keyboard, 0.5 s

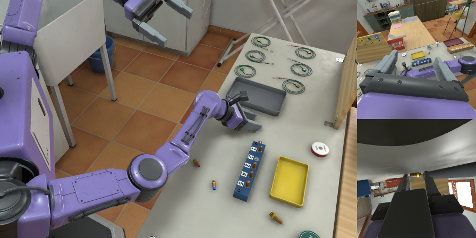R 267 768 733, 83 53 18, -21 0 98, 41. L -4 394 694, 80 32 -51, -60 32 -73, 94. Camera 786, 1 72 69, 100 -1 0

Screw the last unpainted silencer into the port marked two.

R> a1 x14
